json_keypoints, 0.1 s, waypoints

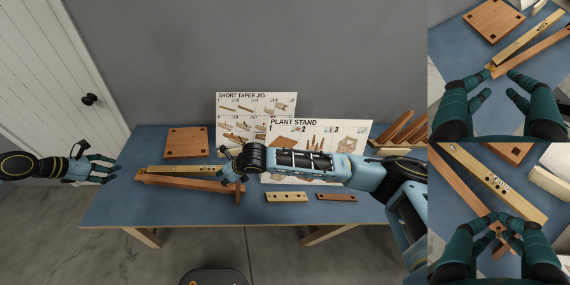R 456 -45 111, 34 28 -90, 65 -76 1, 0, tips 19 -7 130, 19 6 130, -19 12 131, -19 -12 131. L 441 369 174, 50 -41 -76, -64 -77 0, 25, tips 18 21 131, 19 -21 131, -19 -21 131, -19 21 131. Base. Head 0 45. Camera 134 1 617, 70 0 -71, 0 -100 0
{"right": {"points": [415.1, -78.9, 218.3, 449.8, -37.7, 110.6, 462.9, -52.8, 110.9], "thumb": [18.8, -7.2, 130.2], "index": [18.6, 6.2, 130.1], "middle": [-18.6, 11.8, 131.2], "ring": [-18.6, -12.2, 131.0]}, "left": {"points": [380.6, 418.6, 265.3, 426.2, 351.8, 173.8, 455.2, 386.7, 174.0], "thumb": [18.3, 20.8, 131.3], "index": [18.6, -20.8, 131.1], "middle": [-18.6, -21.1, 131.2], "ring": [-18.6, 20.7, 131.1]}, "base": [0.0, 0.0, 0.000], "head": [-0.001, 0.787]}

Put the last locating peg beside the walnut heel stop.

{"right": {"points": [416.0, -79.5, 207.6, 450.8, -37.8, 100.1, 463.9, -52.9, 100.3], "thumb": [18.9, -5.6, 129.6], "index": [18.6, 3.0, 128.6], "middle": [-18.6, 5.6, 129.1], "ring": [-18.6, -6.9, 129.1]}, "left": {"points": [381.0, 418.0, 265.8, 426.4, 351.6, 174.0, 455.1, 386.2, 174.1], "thumb": [18.4, 20.6, 131.6], "index": [18.6, -21.5, 131.4], "middle": [-18.6, -21.5, 131.5], "ring": [-18.6, 21.1, 131.2]}, "base": [-0.4, 0.8, 0.000], "head": [-0.004, 0.785]}
